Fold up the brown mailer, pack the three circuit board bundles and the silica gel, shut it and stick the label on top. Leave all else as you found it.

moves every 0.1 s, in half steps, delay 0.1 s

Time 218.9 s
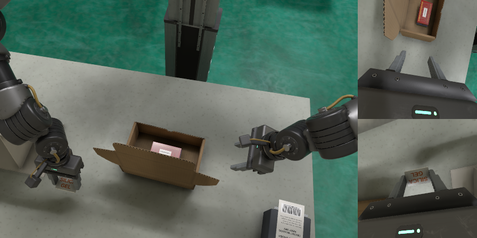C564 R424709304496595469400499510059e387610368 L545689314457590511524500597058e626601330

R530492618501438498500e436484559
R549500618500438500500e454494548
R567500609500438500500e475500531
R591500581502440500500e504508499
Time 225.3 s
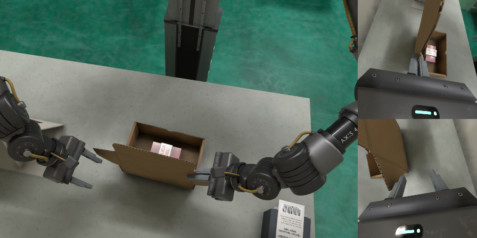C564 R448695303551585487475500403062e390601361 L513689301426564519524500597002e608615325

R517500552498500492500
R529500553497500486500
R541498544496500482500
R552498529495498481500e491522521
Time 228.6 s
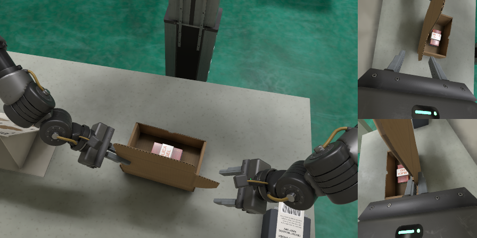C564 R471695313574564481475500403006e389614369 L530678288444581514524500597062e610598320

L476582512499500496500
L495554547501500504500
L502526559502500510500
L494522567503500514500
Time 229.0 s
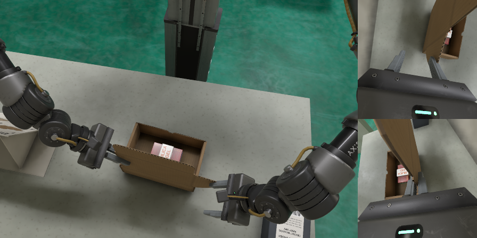C564 R471695312575564482476500403006e389614369 L526692287446583514524500597062e602606319

L475520559504502518500
L459506545505502519500
L455502542505500521500
L453502544505500521500e504528516
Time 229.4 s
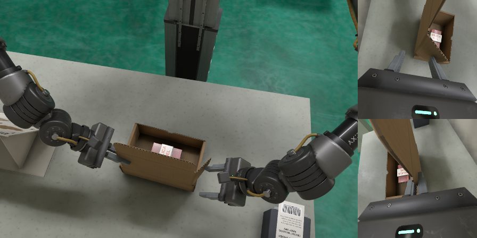C564 R471695313574564482476500403006e389614369 L522694299437576517525499597062e608612324

L455502536504500517488
L455500517504500516500
L464500505503500512466
L482500502
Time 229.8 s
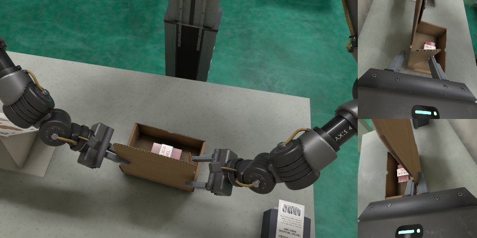C564 R471695312574564482476500403006e389614369 L512695305427565519525500597052e606618326

L494498499499500502464
L497498495500500502500
L496498493500500502491
L494500491500500500495
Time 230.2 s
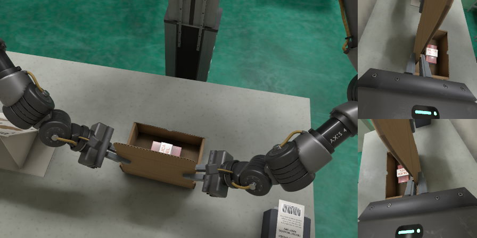C564 R471695313575564484478501402006e389614369 L510695304426564519524500597010e605619326

hold
hold
hold
R502498508500504500522
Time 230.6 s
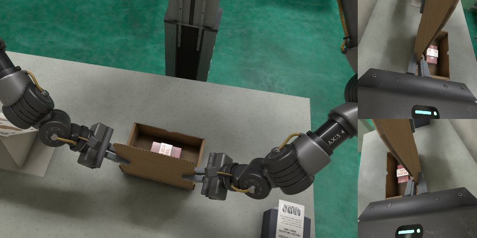C564 R471695313575564483477501403006e389614369 L510695303426564519525500597006e604618326

R500492518500504502540
R482468529501504506538
R462442532502502510536
R445426528503500514500e447430519
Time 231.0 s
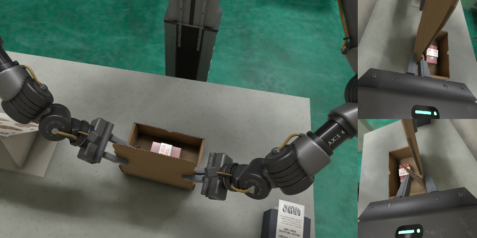C564 R468690317572567482475500403048e382609372 L510695303426564519525500597006e604618325

R438420515503500514500e452418514
R451422477504500516500e481424488 L500500498
R475428438506500515500e515436459
R502440413505500511500e541446439
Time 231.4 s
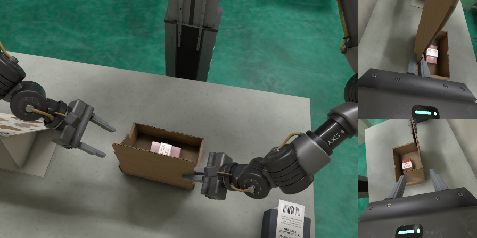C564 R458675318566573483475500403062e376597373 L510695303426564519525500597006e604619325

R524456412e554466435 L501500498
R544472436
R558486466
R573496480
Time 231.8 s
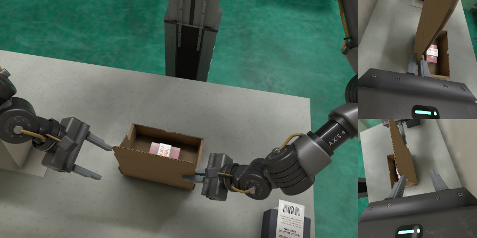C564 R461665301562577485475501403062e386589361 L511695302426564519524500597006e604618326

R586504481498500499500
R571502481
R570500483
R565500488
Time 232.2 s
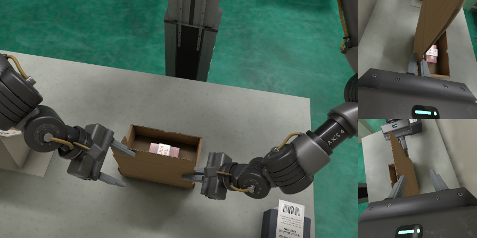C564 R477664297562577485476501403062e396590354 L510695303426564519525500597006e604618326

R564502493498502500497e545500473
R552500512502502508500e538490477
R541504533503500514500e525490486
R530514546500500510500e509504496
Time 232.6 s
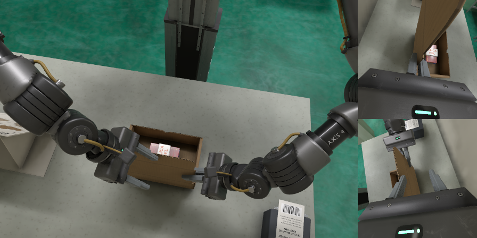C564 R490664297560578485475501403059e405590349 L510695303426564519525500597006e604619326

R518528547
R510546543
R508558533502500500495
R508562533501500504500
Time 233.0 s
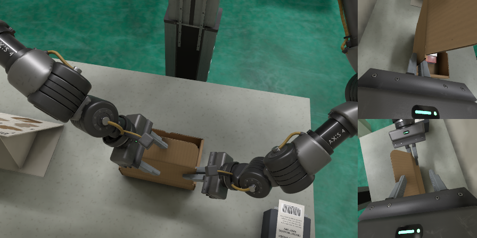C564 R494669306557581485476500403059e406593349 L510695303426564519525501597006e604618326

R510554535502500508500
R508534527
R501516514
hold
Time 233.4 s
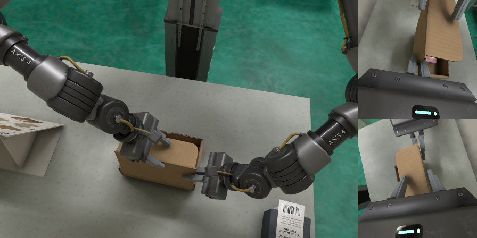C564 R496678312555583487475501403054e407599350 L510695303426564519525501597006e604618326

hold
R502518518500496500495 L500500510484498504500
R507532537499494502500 L504504524465498508500
R512544549495496503500e500530510 L506508534456498513500
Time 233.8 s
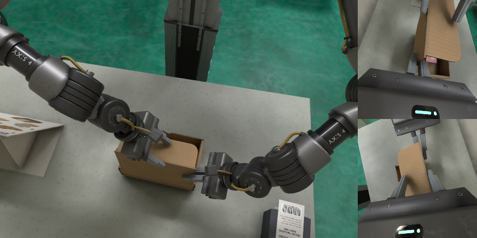C564 R497680314555583487476501403054e407600350 L510695304425565516525505597006e606619327

R514552550492498502509e501536512 L506512535450498514500
R513560544492498502500 L506516534448498515500
R510564535492500502512 L506520534450500514500
R506562523492500502500 L506524532451500512500e525540554
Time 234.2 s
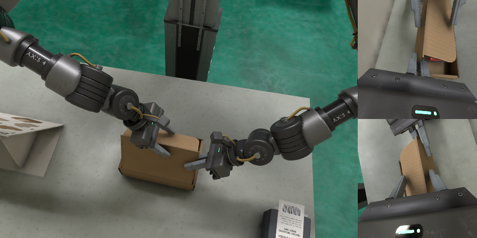C564 R500689324554583484479495402059e407607353 L512697311420559492523543587006e618626338

R504558516490500502500 L505526530455500511500e514540548
R502540508 L502518518473500507500
hold
hold
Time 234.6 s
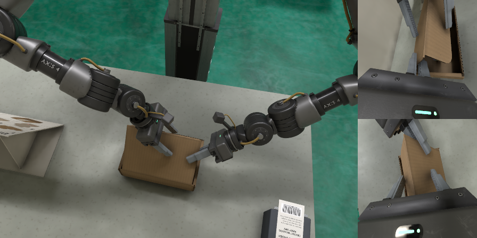C564 R501700328553582480479489403067e409616356 L513701316416548474519570569006e622633348

R498506499 L498500500502500501500
hold
hold
R498524500494502501506 L499510506487500505500
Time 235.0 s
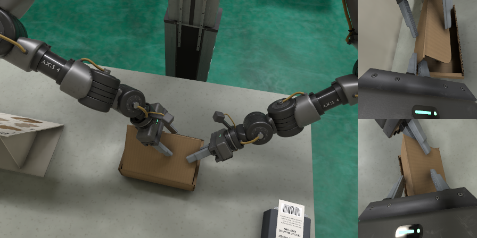C564 R501700328553582480479489403066e409616356 L513701316416548474519570569006e622633348

R499540502486502503511 L499518513473500508500
R499546504483502506500 L500524518467500508500
R499538502481500507488 L502524516465500508500
R502528508481500505500 L501524514469500507500
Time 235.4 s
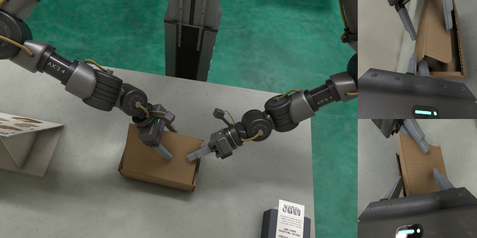C564 R501706329551581471479479405078e410623360 L513705318414537465515584552006e621641355

R501518512484500504500 L500522510475500506500
R498516507492502502500 L500514508487500505500
hold
hold
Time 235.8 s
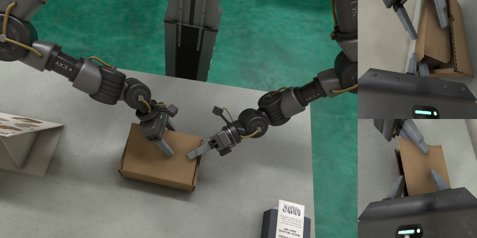C564 R502709330549578462479468407068e409627363 L514708320413528459512592538006e618645359

hold
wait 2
R499502504518500498521 L499502502502502500514
R500500510532500494500e506476480 L499502502502502500512
R500496508535500492500e507472478 L499502502
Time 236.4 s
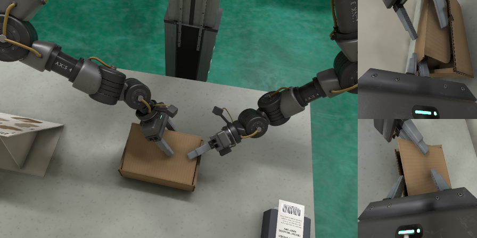C564 R502709331550580465479472406070e409626362 L514708320413528459512592538006e618645359

R499492502529500493500e504476483 L503500503
R499494502518500498500 L521494509
L542486519
R499500502502500500500 L562478528
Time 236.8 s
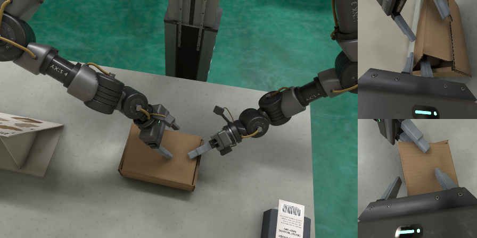C564 R502707332553583482478493403088e411621358 L517708322413528460512591539018e622643361

R499502502 L574470534
L576452533
R499504502502500500500 L572438526e571436512
R499508504508500498500 L572458501e555444505
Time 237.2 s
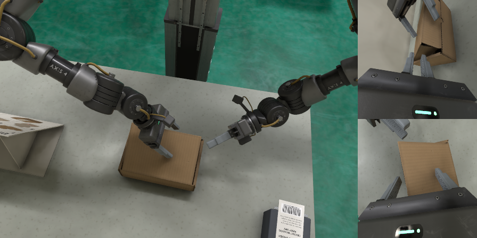C564 R502707332553583482478493403089e411621358 L530701328413528460512591539018e634636364

R499514506514500497500 L573488472498498500503e536460504
R501520506512500499500 L583504451494494501500e526474506
R501522506 L595506442492488500500e524478513
R501522504502500500500 L601508443490486500500e520484516
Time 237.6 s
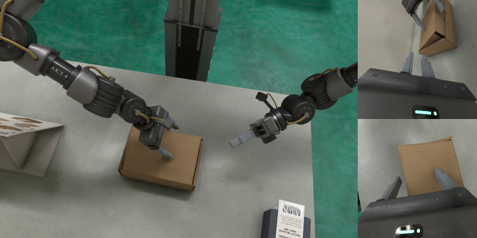C564 R502710333555583487478499402088e412622358 L547696324414528458511592537021e643626366

R500520502 L605508442487486499500
R500516500 L603508442487486499500
R500510500 L605510440489484498500
R500506500 L601518441490484500500
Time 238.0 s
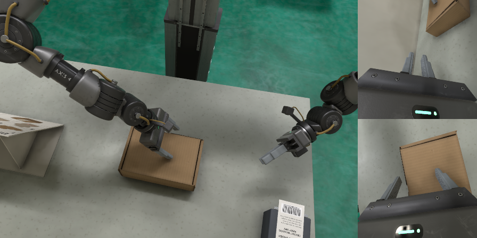C564 R502714333555583488478500402088e413624359 L573698310419524446508595530021e647624370

R500498500 L598528444488484501500
R500470500 L594544445487484499500
R493442498500500502460 L584556449489486498500
R461454493501500506460 L570554458494490499500
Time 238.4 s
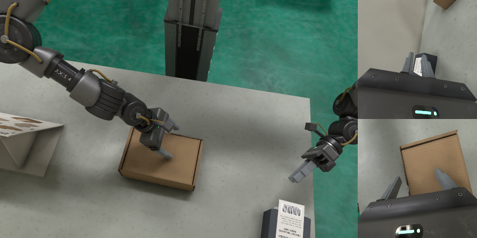C564 R502710333555583488478500402088e411621358 L594705298426519436506597522021e638636373

R426482485502500510460 L551546471
R396492480503500514460e453454501 L525528486
R377494478504500518460e451446502 L505510497
R371492478505500519467
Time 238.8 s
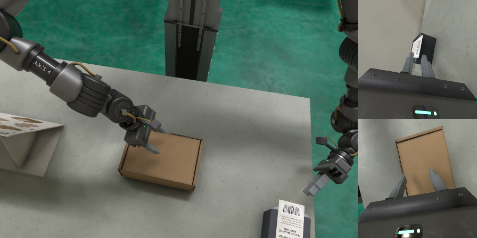C564 R488705330548587489478500402053e404615358 L603712293427518434505598520021e627646373

R377492478507500519500
R396494480504500518500
R420496484503500514500
R455498492
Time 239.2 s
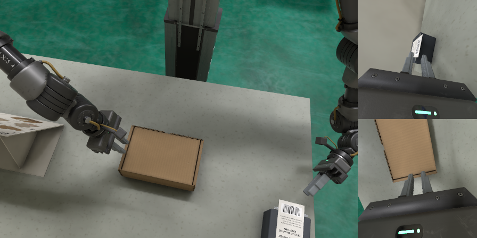C564 R461703325535593492478500402020e393604360 L603713293428518433505598520021e627646373

hold
hold
hold
R500500500
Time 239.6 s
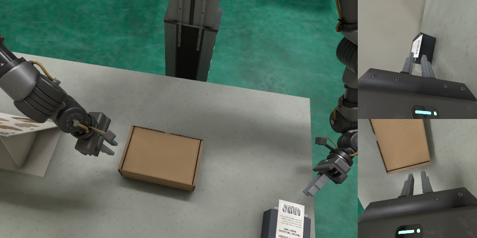C564 R457703324534594493478500402020e392603360 L603713293428518433505598520021e627646373

L495502497
L478510485
L460518471
L457516467500498500500
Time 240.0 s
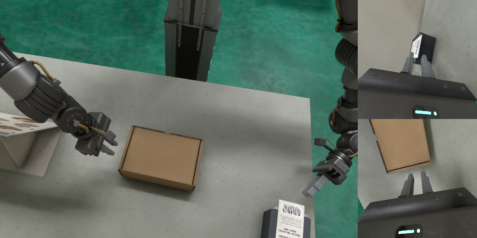C564 R457703324534594493478500402020e392603360 L600714291428518433505598520021e622649371

L466508471
L484494483
L495486495
L501488494
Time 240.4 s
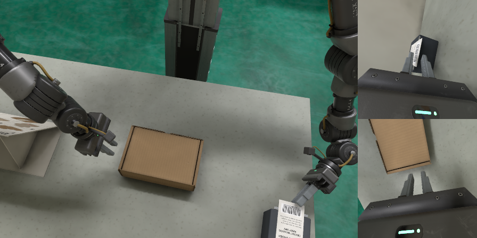C564 R457703324534594493478500402020e392603360 L594715286429518432505598520021e621648368

L498496490
L496498493
hold
hold
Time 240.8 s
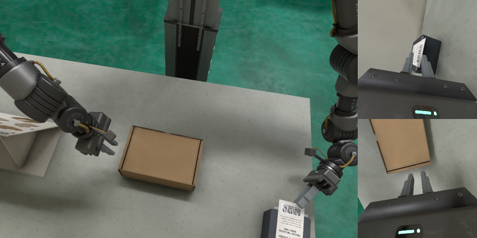C564 R457703324534594493478500402020e392603360 L594714285428518432505598520021e621648368

L500500502500500500479
hold
hold
hold
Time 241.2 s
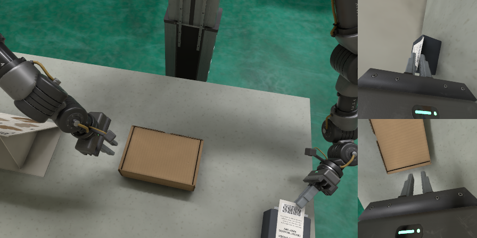C564 R457703324534594493478500402020e392603360 L594714285429518432505598520004e621647368

hold
hold
L500484502
L496468507
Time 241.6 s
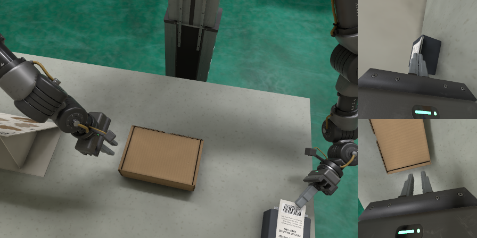C564 R457703324534594493478500402020e392603360 L594714285428518432505598521000e621647368

L472462521
L442464534
L418462544498500500500
L403458550
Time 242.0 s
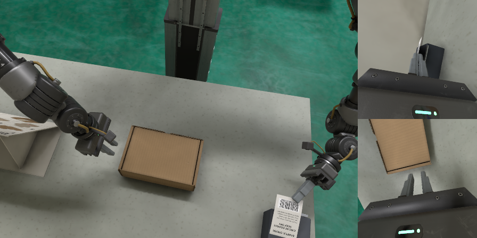C564 R457703324534594493478500402020e392603360 L588707288429518432505598521000e634638368

L395464552e517478492
L390474555498500500500e500498492
L390484555e483518498
L390494555499500502500e470532503
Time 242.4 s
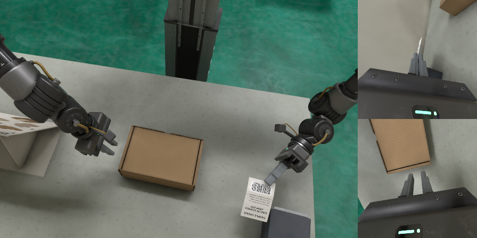C564 R457703324534594493478500402020e392603360 L566699299429517431505598519000e638633367

L390500555e460542505
L390502555e452548507
L390502555498498500500e445550509
R500500500 L390502555
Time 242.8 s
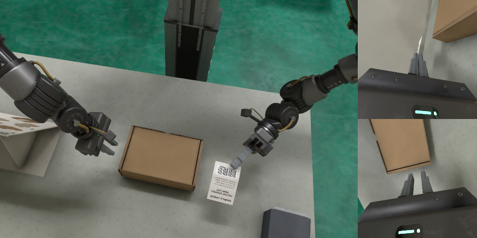C564 R457703324534594493478500402020e392603360 L542699311429516431504598519000e630641368

L390502555
L389502553498498500500
L390504555
L396502554e417546524
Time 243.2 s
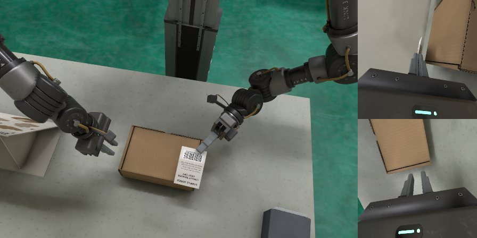C564 R457703324534594493478500402020e392603360 L514700324431515430504598517000e611656374

L410502546e427536520
L430502533e441526518
L462502520e465514510
L489500507
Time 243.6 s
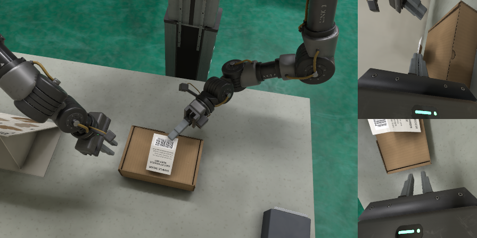C564 R457703324534594493478500402020e392603360 L496700333431515429504598517000e598662377

hold
hold
R529500493501500506500 L500516500
R560502486502498510500e565498454 L500530502500498500500
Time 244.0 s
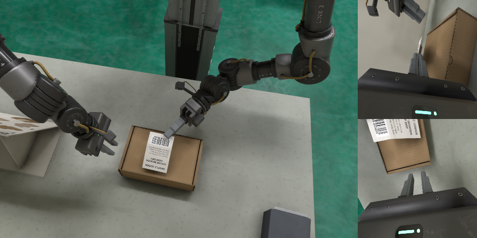C564 R457703324534594493478500402020e392603360 L496700333431515429504598517000e598662377

R585502477503498514500 L504536507
R597502475504500518500 L507538511
R603508475502500518500 L505536511
R595518477502498516500 L502532510
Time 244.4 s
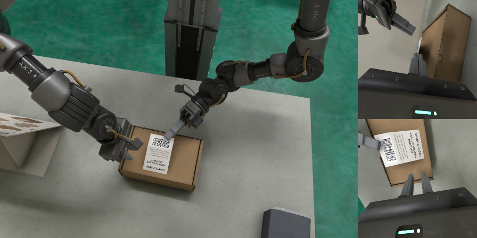C564 R476704319523597495479500402020e418605347 L497709334431515429504598517000e594664381

R570532485503498514500 L500520508
R544542494503500512500
R520540499
R504530499e523512503 L500498498500500500514
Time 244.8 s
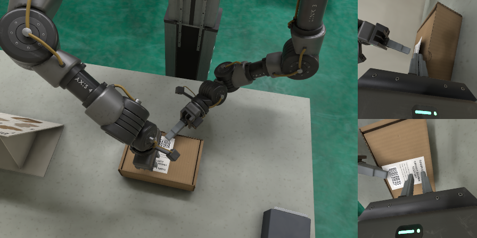C564 R489710317514599498480501402020e435609345 L497712336431515429504598517000e593665383

R498522500e511506502 L500498500500500500511
R500514500e507508502 L498496500
R500510500
hold
